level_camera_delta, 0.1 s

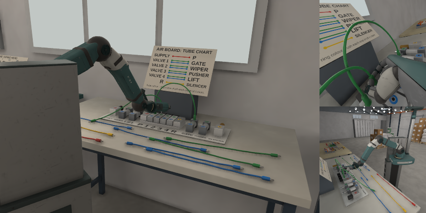R 26 418 1341, 1 45 89, 100 -1 0, 2, tips 19 35 106, 18 58 108, 7 45 62. Base. Camera 502, 1 29 96, 100 -4 0

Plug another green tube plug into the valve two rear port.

R498509504500499500499t501508496i502492495m500500501 B500500500
